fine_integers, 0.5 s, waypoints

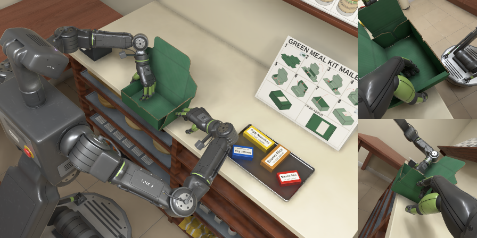R 466 -236 930, 6 50 -87, 11 86 50, 47, tips 24 22 128, 24 103 125, 5 66 119, -11 48 107, -23 36 87. L 482 66 878, -27 24 -93, 10 97 22, 57, tips 16 -10 125, 21 -83 126, 4 -81 125, -11 -82 120, -27 -81 109. Base. Camera -288 -831 2084, 50 42 -76, 68 -73 5
46618,-23582,92984,1893,30016,8055,4718,2411,2209,12774,2415,10276,12529,505,6577,11857,-1129,4821,10733,-2266,3648,8660,48221,6567,87752,-940,-28371,-3372,5694,1554,-1004,12459,2071,-8274,12551,412,-8122,12473,-1078,-8187,12021,-2729,-8050,10944,0,0,0

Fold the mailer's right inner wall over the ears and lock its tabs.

46661,-23524,92943,1909,30026,8045,9600,1491,-1166,12300,1995,10815,12308,419,10646,12568,-1261,10668,12188,-2805,10457,10214,48006,7155,86665,-844,-28105,-3857,5640,1555,-1104,12459,2068,-8218,12551,412,-8250,12507,-1211,-7814,12145,-2742,-8052,10943,-1,-4,0
